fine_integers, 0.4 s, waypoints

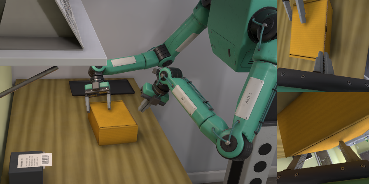R 605 -146 88, 3 82 -57, -95 20 24, 84. L 440 -23 148, 39 -34 -86, -91 1 -42, 2. Base. Camera 822 1290 862, -24 -87 -42, -97 22 9
60497,-14621,8793,-13725,19295,9857,8396,43953,-2333,14786,-20005,21900,-8163,245,0,0,0

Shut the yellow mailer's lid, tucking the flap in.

60407,-14592,8396,-14577,18418,9260,8106,44138,1651,15987,-21586,21278,-7622,569,-1,-2,0
